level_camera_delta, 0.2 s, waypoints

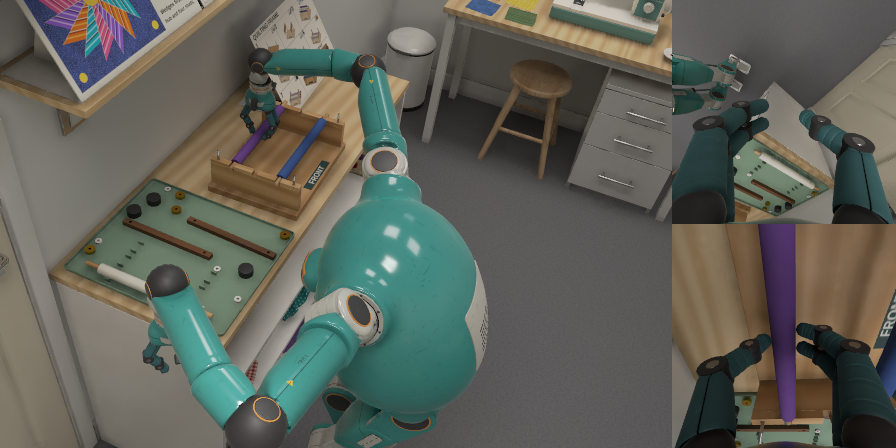R -116 1290 1683, -1 100 0, 93 1 -37, 28, tips 0 -23 146, 12 22 147, -12 22 147. L -207 1185 798, 1 100 0, -96 1 -26, 33, tips 0 26 145, 12 -25 146, -12 -25 146. Base. Camera 1403, 6 70 71, 100 -8 0

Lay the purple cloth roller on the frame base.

R500479500499499500512t500494500i500507500m500507500 L500500500499500500501t500500500i500499500m500499500 B500501500
